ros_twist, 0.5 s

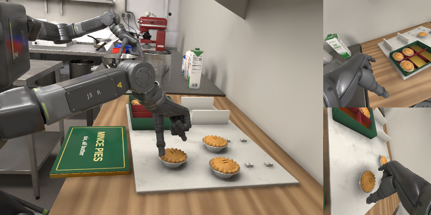R 523 -369 72, 23 -26 -94, 75 66 0, 66, tips 15 -8 124, 15 102 125, 6 43 74, -10 40 66, -21 39 60. L 485 274 201, -7 -42 -91, -99 16 0, 72, tips 16 12 123, 16 -106 124, 6 -44 75, -10 -40 66, -22 -39 60. Base. Camera 333 -933 375, 24 91 -33, 97 -24 7

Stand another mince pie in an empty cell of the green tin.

right_twist: {linear: {x: 0.005, y: 0.000, z: -0.055}, angular: {x: 0.00, y: 0.00, z: 0.00}}
right_gripper: {position: 0.065}
right_thumb: {thumb_x: 0.000, thumb_y: 0.000, thumb_z: 0.000}
right_index: {index_x: 0.000, index_y: 0.000, index_z: 0.000}
right_middle: {middle_x: 0.000, middle_y: 0.000, middle_z: 0.000}
right_ring: {ring_x: 0.000, ring_y: 0.000, ring_z: 0.000}
right_little: {little_x: 0.000, little_y: 0.000, little_z: 0.000}
left_twist: {linear: {x: 0.000, y: 0.000, z: 0.000}, angular: {x: 0.00, y: 0.00, z: 0.00}}
left_gripper: {position: 0.071}
left_thumb: {thumb_x: 0.000, thumb_y: 0.000, thumb_z: 0.000}
left_index: {index_x: 0.000, index_y: 0.000, index_z: 0.000}
left_middle: {middle_x: 0.000, middle_y: 0.000, middle_z: 0.000}
left_ring: {ring_x: 0.000, ring_y: 0.000, ring_z: 0.000}
left_little: {little_x: 0.000, little_y: 0.000, little_z: 0.000}
cmd_vel: {linear: {x: 0.000, y: 0.000}, angular: {z: 0.000}}
